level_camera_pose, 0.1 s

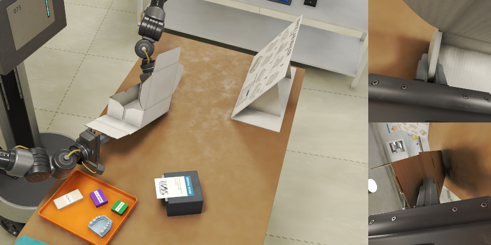R -159 1133 1039, 60 14 78, -6 99 -13, 0. L -5 1219 1301, 31 79 -53, -44 -37 -81, 9. Base. Camera 2067, 5 71 70, 100 -7 0
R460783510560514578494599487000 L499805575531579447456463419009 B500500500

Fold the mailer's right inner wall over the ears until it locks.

R461782510563523574490597479000 L498805575533580450455467417000
